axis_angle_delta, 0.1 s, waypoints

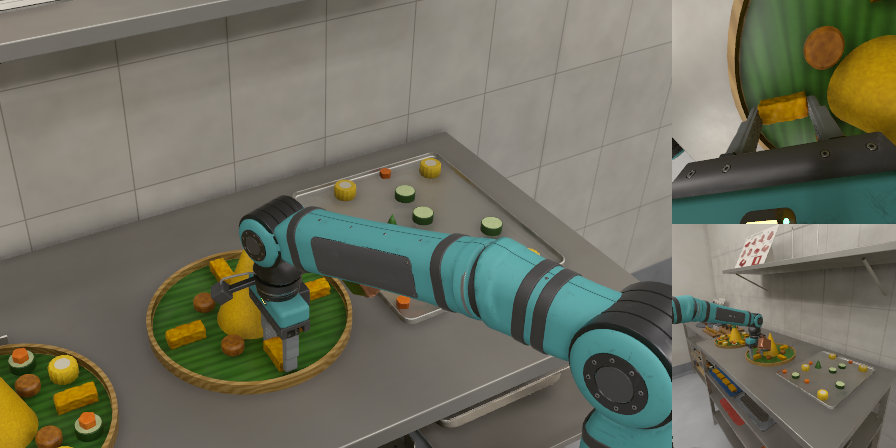R 581 242 26, 0 0 -100, 99 13 0, 57. Base. Camera -423 566 1023, 75 -31 -58, -37 -93 2

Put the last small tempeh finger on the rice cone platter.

position: 0.0 0.0 0.0; gripper: 6.8
base: 0.0 -0.1 0.0
